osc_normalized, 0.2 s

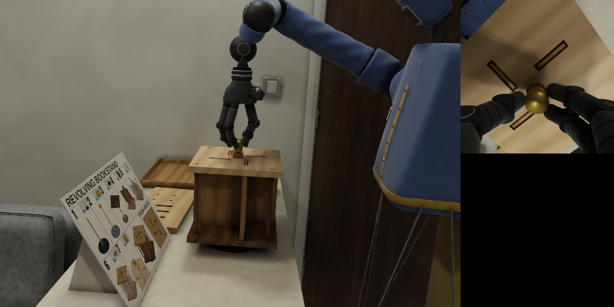R 621 178 320, 0 1 -100, 64 77 1, 24, tips 0 -26 177, 15 21 177, -15 19 178. Base. Camera 460 1403 581, 14 -96 -24, -99 -16 4

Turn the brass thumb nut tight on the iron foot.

[-0.004, 0.008, 0.001, -0.001, 0.001, 0.529, 0.62, 0.000, -0.014, 0.002, 0.000, 0.013, 0.000, 0.000, 0.015, 0.000, 0.000, 0.000, 0.000]
